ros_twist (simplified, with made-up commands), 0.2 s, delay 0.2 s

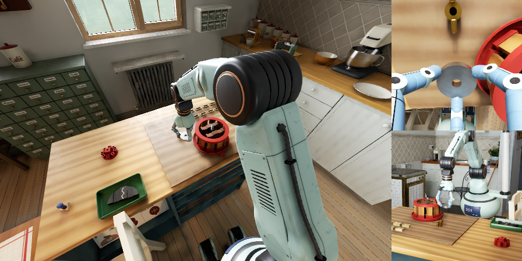R 517 75 117, 1 0 -100, -40 -92 -1, 47, tips 0 -32 146, 27 15 146, -27 16 146. Base. Camera 50 184 664, 64 -22 -73, -33 -94 0

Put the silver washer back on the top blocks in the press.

twist: {linear: {x: -0.005, y: -0.226, z: 0.086}, angular: {x: 0.01, y: -0.01, z: 1.40}}
gripper: {position: 0.033}
thumb: {thumb_x: 0.000, thumb_y: 0.000, thumb_z: 0.000}
index: {index_x: 0.000, index_y: 0.000, index_z: 0.000}
middle: {middle_x: 0.000, middle_y: 0.000, middle_z: 0.000}
cmd_vel: {linear: {x: 0.000, y: 0.000}, angular: {z: 0.00}}
